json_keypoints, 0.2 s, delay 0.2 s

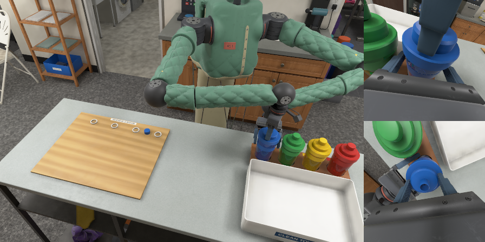R 720 -20 190, 0 0 -100, 76 -64 0, 66. L 720 -19 116, 85 -40 -34, -42 -91 0, 92. Base. Camera 1441 -554 987, -73 14 -67, 18 98 1
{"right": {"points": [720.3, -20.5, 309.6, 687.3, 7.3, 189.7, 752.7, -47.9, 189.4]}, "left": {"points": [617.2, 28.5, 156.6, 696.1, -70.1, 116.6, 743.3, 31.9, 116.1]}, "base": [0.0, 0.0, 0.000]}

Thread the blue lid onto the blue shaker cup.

{"right": {"points": [720.7, -20.0, 299.9, 691.6, 4.7, 180.0, 749.5, -44.1, 179.8]}, "left": {"points": [616.8, 28.2, 157.2, 695.7, -70.3, 117.1, 742.9, 31.6, 116.8]}}
